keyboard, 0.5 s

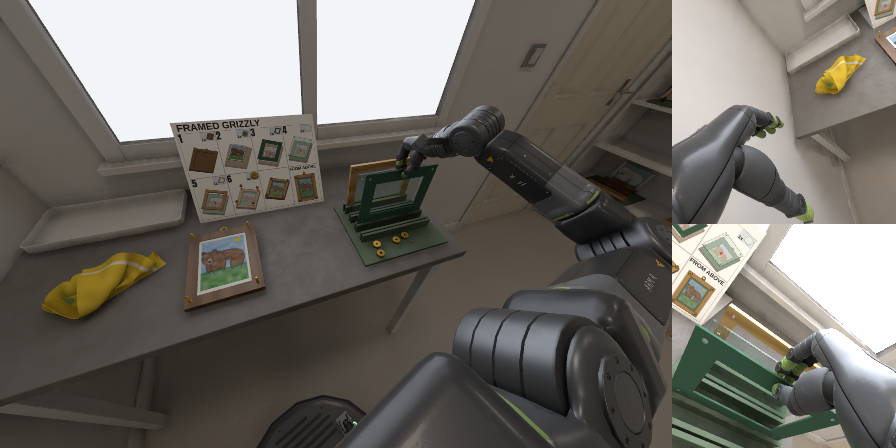R 208 330 547, -7 98 19, -34 -20 92, 0, tips 15 40 124, 23 52 124, 5 52 126, -10 42 57, -22 42 51. L -481 192 -114, 0 100 0, 59 0 -81, 96, tips 15 12 123, 21 -106 124, 4 -106 125, -13 -107 122, -28 -104 102. Base. Head -36 41. Camera 541, 4 71 71, 100 -6 0

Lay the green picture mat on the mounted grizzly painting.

R> a68 r23 s24 k11 e11 l3 ring 0 2 -1
